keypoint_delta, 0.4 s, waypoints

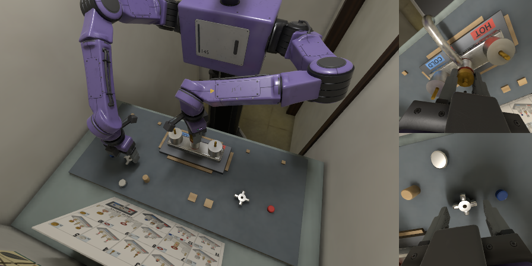R -287 684 354, 0 100 0, -93 0 36, 69. L -28 616 395, 0 100 0, 42 0 -91, 32. Base. Camera 744, -1 83 55, 100 2 0

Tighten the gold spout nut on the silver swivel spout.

R499500500502500500502500500 L500499500480500485520500515 B500500500
